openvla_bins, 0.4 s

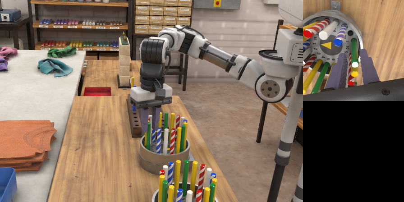R -5 74 946, -5 92 38, -89 14 -44, 22. Base. Camera 555, 4 -93 -37

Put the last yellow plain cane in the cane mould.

128 95 125 128 126 127 52 128 128 128
